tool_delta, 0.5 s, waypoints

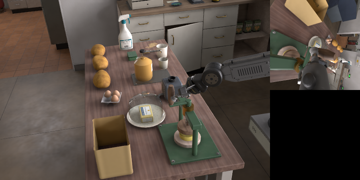R 100 641 936, -71 65 26, -55 -75 38, 40. Camera 908, -4 53 85, 100 8 0

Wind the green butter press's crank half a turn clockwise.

R508505482500499499500
